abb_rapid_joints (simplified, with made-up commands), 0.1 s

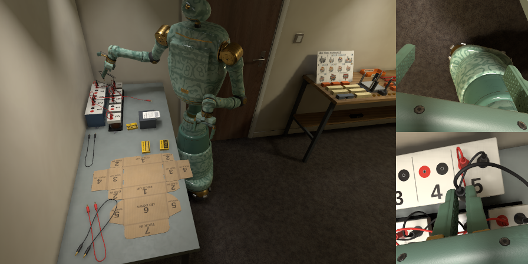R joints -26 33 52 108 65 -94 41, 246 -661 211, 38 -37 -85, -67 -74 2, 11. L joints -14 15 -9 132 55 -127 63, 283 237 122, 19 0 -98, 0 -100 0, 110. Torso joints 479. Base. Camera 1256 755 1036, -67 -38 -64, -53 84 6
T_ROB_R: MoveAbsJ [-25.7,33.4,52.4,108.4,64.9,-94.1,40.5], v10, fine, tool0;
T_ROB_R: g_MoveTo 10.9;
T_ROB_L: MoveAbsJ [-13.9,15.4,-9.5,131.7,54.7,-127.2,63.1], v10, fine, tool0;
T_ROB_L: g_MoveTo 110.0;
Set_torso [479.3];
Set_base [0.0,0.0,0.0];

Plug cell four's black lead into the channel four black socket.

T_ROB_R: MoveAbsJ [-17.8,30.8,45.5,102.8,50.1,-78.3,36.7], v400, fine, tool0;
T_ROB_R: g_MoveTo 0.0;
T_ROB_L: MoveAbsJ [-14.0,15.5,-9.5,131.8,54.7,-127.1,63.1], v10, fine, tool0;
Set_base [0.0,0.1,0.0];
